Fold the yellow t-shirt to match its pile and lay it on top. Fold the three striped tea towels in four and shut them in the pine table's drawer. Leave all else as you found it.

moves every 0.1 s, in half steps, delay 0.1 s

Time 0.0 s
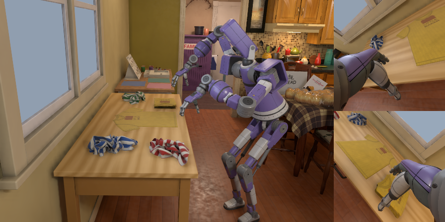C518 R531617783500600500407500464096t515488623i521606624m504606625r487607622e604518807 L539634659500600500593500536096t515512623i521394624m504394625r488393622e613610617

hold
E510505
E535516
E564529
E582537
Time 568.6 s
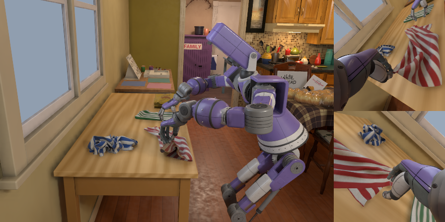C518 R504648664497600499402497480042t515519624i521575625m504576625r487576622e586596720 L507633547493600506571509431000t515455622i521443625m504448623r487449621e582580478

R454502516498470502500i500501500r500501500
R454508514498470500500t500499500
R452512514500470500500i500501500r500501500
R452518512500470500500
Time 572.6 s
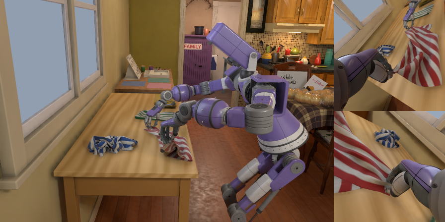C518 R482663670494600495423492437016t517536622i521566625m504568625r487565622e571606710 L507633547493600506571509431000t515455622i521443625m504448623r487449621e582580478

R502510502t499493502r500500499
Rt499499501i500497499m500499500r500496500
R502508502t500505499i500493498m500497499
Rt500509498i500491498m500496499
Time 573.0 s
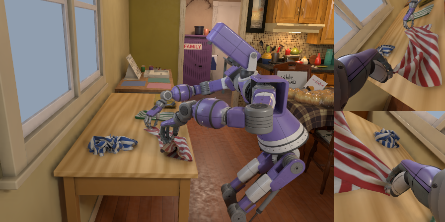C518 R482663670494600496422493437014t517537622i521564624m504567625r487564622e571606710 L507633547493600506571509431000t515455622i521443625m504448623r487449621e582580478

Rm500496499r500498500
Rt500506498i500495499m500497499r500498500
R500508500t500505499i499496499m500497500r500497500
hold
Rt500503499r500498500
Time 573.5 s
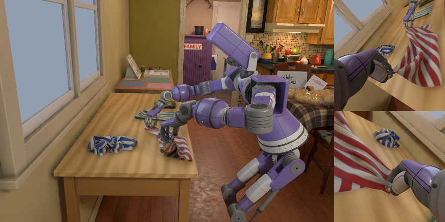C518 R482663670494600496423492437004t516542621i520559624m504562624r487559622e571606710 L507633547493600506571509431000t515455622i521443625m504448623r487449621e582580478

Rt500501500i500497500r500498500
Rt500505499i500495499m500498500
Rt501507498i500494499
Ri500494498m500497499r500499500
Rt501508497i500493498r500498500
R502508500
Rm500499500
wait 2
Ri500492498m500499500
R502510500
Rt500509497
R502510500m500499500r500499500
Ri499492497
Rm500498500
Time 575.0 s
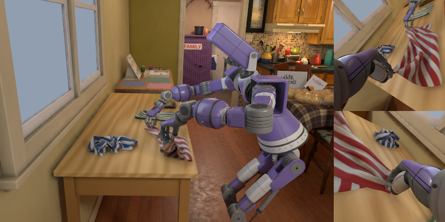C518 R481663670494600495423492437000t516543622i521558625m504557624r487555622e572606710 L507633547493600506571509431000t515455622i521443625m504448623r487449621e582580478

Rt501510497r500499500
hold
Ri500491497
Rt501510496r500499500
R502502500m500498499 L498498500
R504488498i499490497 L498492498
R504466496500504498500 L498484496
R506440496500506498500 L500476494
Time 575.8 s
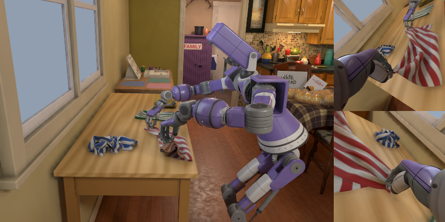C518 R482661670494600496422493437000t515544622i521557625m504556624r487554622e572605711 L507632547493600506571509431000t515455622i521443625m504448623r487449621e582579477

R510426496500508498500 L502468492500498500500
R514424500500510500500r500499500 L502464490502496500500
R520424500498512502500 L502460490502496502500
R526428502498512504500i500491497 L504460488502496502500
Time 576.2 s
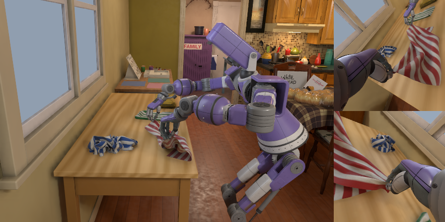C518 R484647670494600496418493443000t515544622i521557625m504556624r487554622e575598714 L507625545493600507573509432000t515455622i521443625m504448623r487449621e584578477

R530428502498512504500 L506454486502496502500
R532432502498510502500t502510496 L508454486502494502500
R534430502498512502500 L506452486502494502500
R534430502498512504500 L506454486502494502500
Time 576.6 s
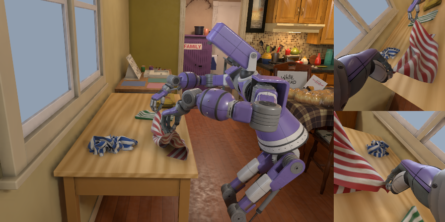C518 R490632670491600495414490450000t515544622i522557625m504556624r487553622e582592719 L508616542491599507575512435000t515455622i521443625m504448623r487449621e588576476

R532430502498512504500 L506452486502496502500
R532430502498510502500 L508452488502496502500
R530430502498510502500 L506452490502496502500
R528428502498510504500 L506452490502494502500
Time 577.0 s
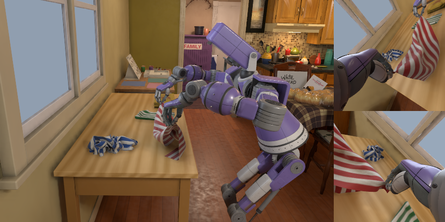C518 R497617670488599495411487457000t515544622i522557625m504556624r487553622e587586722 L509606540489599509577514437000t515455622i521443625m504448623r487449621e590575475

R526428504498510504500 L506450490502494502500
R526428504498510504500 L506450490502494504500
R526430502498508502500 L504450492502496504500
R526428502498508502500 L506448492504496502500
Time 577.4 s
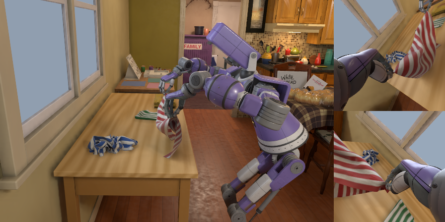C518 R503602671485599495408484464000t515544622i522557625m504556624r487553622e591582723 L510596538486599510579517441000t515455622i521443625m504448623r487449621e592574475

R526428502498510504500 L506448492504494502500
R526426502498510504500 L506446492502494504500
R522434502500508504500e498482502 L504452494502496504500
R516448502500506502500e496486500 L504462496502496502500e500488502
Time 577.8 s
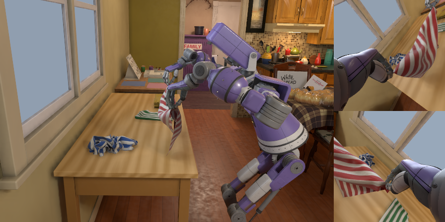C518 R508587672482598494406481470000t515544622i522557625m504556624r487553622e591578723 L512585536484598511580520444000t515455622i521443625m504448623r487449621e592572475

R512466502e496492500 L502474498
R506484502
hold
hold
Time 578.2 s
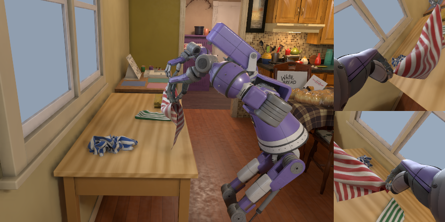C518 R510581672481598495406480472000t515544622i522557625m504556624r487553622e591577723 L512581536483598512581520445000t515455622i521443625m504448623r487449621e592571475

hold
hold
hold
hold
